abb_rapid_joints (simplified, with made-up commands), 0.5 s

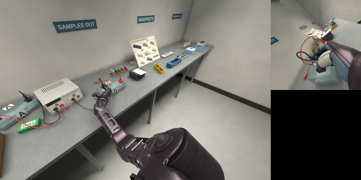R joints 27 1 8 77 -79 -45 160, 641 -343 108, 97 -24 0, -24 -97 1, 8, tips 13 29 105, 20 50 106, 6 49 105, -9 36 47, -18 35 43. Torso joints 663. Base. Head -50 40. Camera 105 -67 544, 49 -58 -65, -77 -64 0
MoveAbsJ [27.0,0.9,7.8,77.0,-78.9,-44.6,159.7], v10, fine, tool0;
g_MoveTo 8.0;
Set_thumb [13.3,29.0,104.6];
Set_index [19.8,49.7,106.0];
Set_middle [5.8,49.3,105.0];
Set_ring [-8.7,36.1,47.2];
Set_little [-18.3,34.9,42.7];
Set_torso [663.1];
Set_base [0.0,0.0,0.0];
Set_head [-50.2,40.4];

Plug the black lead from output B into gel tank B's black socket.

MoveAbsJ [26.7,1.0,7.4,75.5,-80.4,-44.7,162.3], v20, fine, tool0;
g_MoveTo 0.0;
Set_thumb [16.3,58.0,90.6];
Set_index [16.8,33.7,99.0];
Set_middle [4.7,37.3,99.0];
Set_ring [-9.0,35.5,46.9];
Set_little [-18.0,34.9,42.6];
Set_base [0.1,0.1,0.0];
